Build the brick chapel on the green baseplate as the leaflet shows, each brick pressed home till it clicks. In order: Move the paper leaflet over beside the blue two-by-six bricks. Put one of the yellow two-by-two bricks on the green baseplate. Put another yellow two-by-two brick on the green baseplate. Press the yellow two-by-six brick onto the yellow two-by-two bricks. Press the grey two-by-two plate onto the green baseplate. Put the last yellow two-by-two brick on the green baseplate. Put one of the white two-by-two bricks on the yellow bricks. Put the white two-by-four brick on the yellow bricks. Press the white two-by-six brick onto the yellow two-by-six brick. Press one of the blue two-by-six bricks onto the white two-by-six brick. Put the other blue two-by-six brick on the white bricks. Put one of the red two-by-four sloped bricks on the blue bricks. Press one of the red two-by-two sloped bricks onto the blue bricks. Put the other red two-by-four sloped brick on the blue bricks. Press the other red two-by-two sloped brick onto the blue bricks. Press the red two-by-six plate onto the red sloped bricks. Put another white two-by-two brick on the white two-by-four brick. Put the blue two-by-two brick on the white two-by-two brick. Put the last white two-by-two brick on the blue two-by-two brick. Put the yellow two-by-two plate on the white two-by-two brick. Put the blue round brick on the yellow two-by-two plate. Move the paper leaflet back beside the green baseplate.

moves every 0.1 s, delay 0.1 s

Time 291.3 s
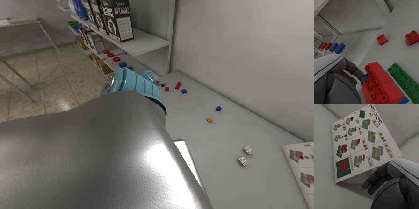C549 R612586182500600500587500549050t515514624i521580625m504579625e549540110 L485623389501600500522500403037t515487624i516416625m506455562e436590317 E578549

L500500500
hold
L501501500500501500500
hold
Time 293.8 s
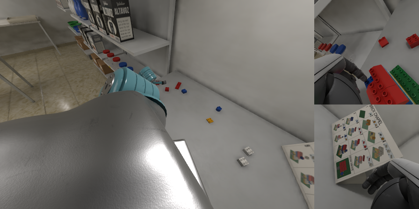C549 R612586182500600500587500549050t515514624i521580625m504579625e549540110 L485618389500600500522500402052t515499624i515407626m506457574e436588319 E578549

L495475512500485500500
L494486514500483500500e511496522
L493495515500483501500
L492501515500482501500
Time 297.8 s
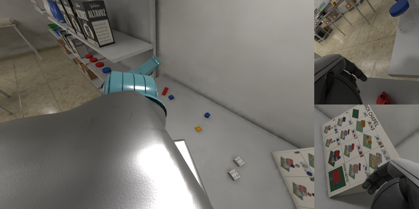C549 R612585182500600500587500549050t515514624i521580625m504579625e549540110 L469631422500600500600500504052t515499624i515407626m506457574e466575355 E578549

hold
hold
Lt500501500i500499500
Lt500504501i500495500
Lt500509500i500491499
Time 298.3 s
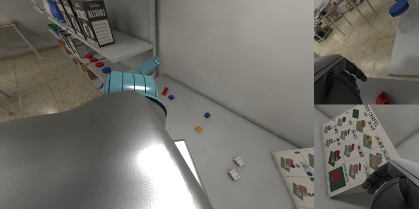C549 R612585182500600500587500549050t515514624i521580625m504579625e549540110 L469631422500600500600500504052t515499624i515407626m506457574e466575355 E578549

Lt500511499i500490498
Lt500509498i500493498
Li500496499
hold
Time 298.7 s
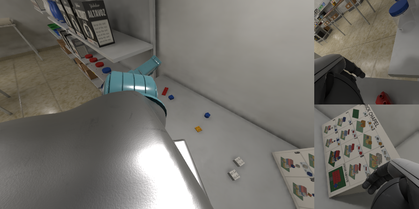C549 R612585182500600500587500549050t515514624i521580625m504579625e549540110 L469631422500600500600500504069t515510624i515396624m506457574e466575355 E578549

hold
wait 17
Lt501493502i500506502
Lt501488502i500513502
Lt500485500i500516498
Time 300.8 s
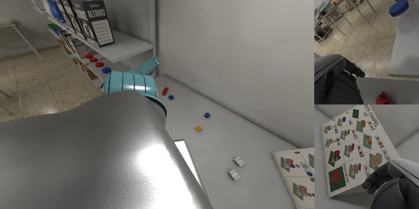C549 R612585182500600500587500549050t515514624i521580625m504579625e549540110 L469631422500600500600500504067t515509624i515398625m506457574e466575355 E578549

Lt500488497i500512496
Lt500490492i500509489
Lt501489485i501511484
Lt501490485i501509487
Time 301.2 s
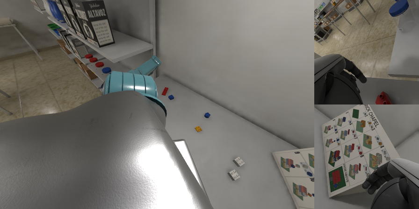C549 R612585182500600500587500549050t515514624i521580625m504579625e549540110 L469631422500600500600500504041t515492619i515416618m506457574e466575355 E578549

Lt500495491i500503493
Lt499499498i499499500
Lt500494498i501504498m500500499
Lt500499500i500499500m500500501
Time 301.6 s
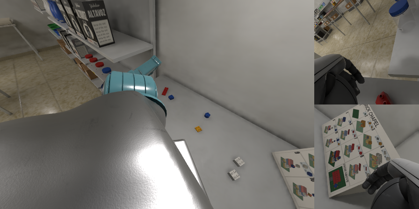C549 R612585182500600500587500549050t515514624i521580625m504579625e549540110 L469631422500600500600500504031t516485608i516422608m506457574e466575355 E578549

Lt501495498i501505498m500500499
Lt500501499i500499500m500500501
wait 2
L501504500
L502509499
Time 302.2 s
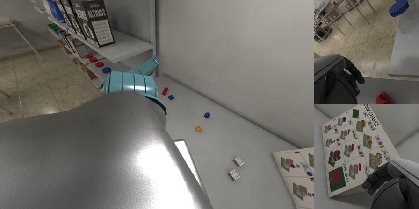C549 R612585182500600500587500549050t515514624i521580625m504579625e549540110 L469631422500600501600500504027t516483606i516424607m506457575e466575355 E578549

L502516499500501500500
L502521499
L502522500
L501518500
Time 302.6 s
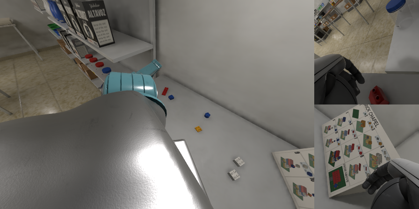C549 R612585182500600500587500549050t515514624i521580625m504579625e549540110 L470638421500600500600500503027t516483606i516424607m506457575e468577355 E578549

L500512500500500500500
L500507500
L500503500
hold
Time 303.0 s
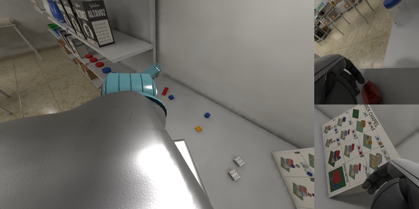C549 R612585182500600500587500549050t515514624i521580625m504579625e549540110 L470643421500600500600500503027t516483606i516424607m506457575e471578355 E578549

hold
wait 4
L500500499
hold
hold
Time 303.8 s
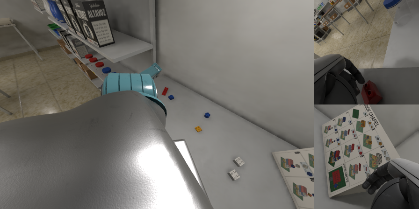C549 R612585182500600500587500549050t515514624i521580625m504579625e549540110 L470643421500600500600500503027t516483606i516424607m506457575e471578354 E578549

hold
Lt500496500i500504501
Lt501490500i501509501
Lt501488500i501512501
Li500505500
Lt500499500i500501499
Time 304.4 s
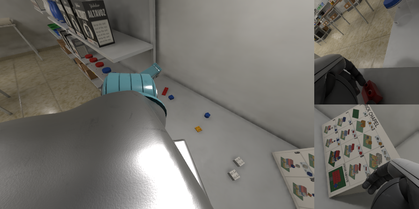C549 R612585182500600500587500549050t515514624i521580625m504579625e549540110 L470643421500600500600500503016t517475607i517431608m506457575e471578354 E578549

Lt500504499i501504498m500500499
Lt500501498i501508496m500500497
Lt500497498i501508497
L500499500i501505498m500500497
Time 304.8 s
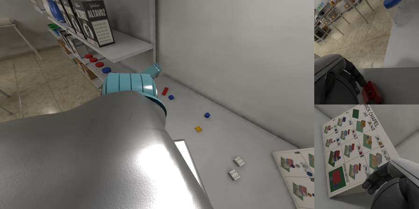C549 R612585182500600500587500549050t515514624i521580625m504579625e549540110 L470643421500600500600500503017t516477606i517434607m506457573e471578354 E578549

L500496500t500492498i501508498m500500497
L500490500m500500497
L500480500m500500497
L499470500i502509496m500500497
